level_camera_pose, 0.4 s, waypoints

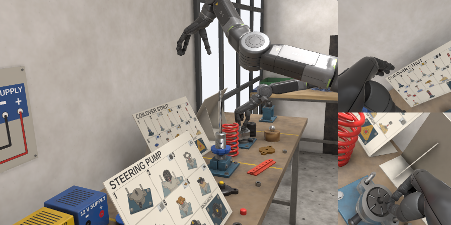R 357 481 1630, -9 100 0, -99 -9 9, 0, tips 15 37 124, 17 52 126, 6 45 63, -10 43 56, -22 41 51. L 103 65 1317, 0 100 0, 88 0 -47, 96, tips 15 12 123, 21 -106 124, 4 -106 125, -13 -107 122, -28 -104 102. Base. Camera 567, -1 23 97, 100 5 0
R589620657491600500401491509000t500500500i500500500m500500500r500500500l500500500 L526516579500600500588500453096t500500500i500500500m500500500r500500500l500500500 B500500500

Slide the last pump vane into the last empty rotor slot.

R589621657491600500401491509008t500490500i498513500m500499504r500498504l500500502
